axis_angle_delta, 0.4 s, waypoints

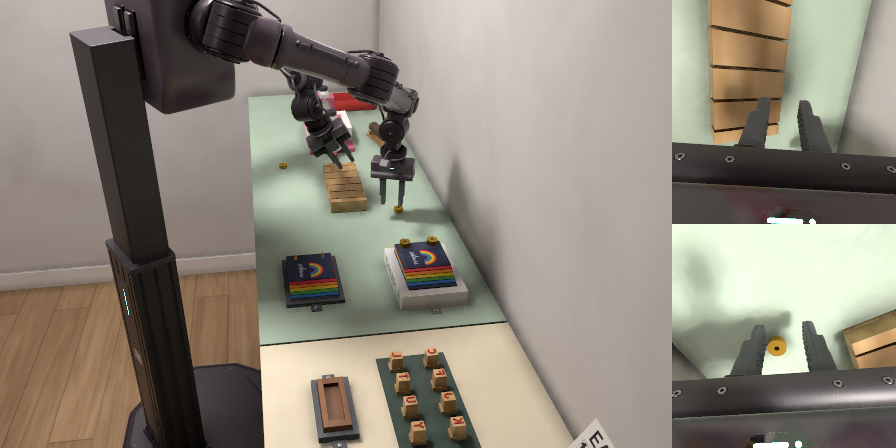R 530 -179 59, 0 0 -100, -64 77 0, 36. L 496 -14 125, 52 -7 -85, 76 -41 50, 28. Base. Camera -513 -1357 913, 51 70 -51, 80 -59 -2

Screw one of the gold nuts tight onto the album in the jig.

right position: 3.9 1.7 -2.6; rotation: -0.82 -0.42 0.38 0.1
left position: 0.1 0.1 0.0
base: 0.0 0.0 0.0
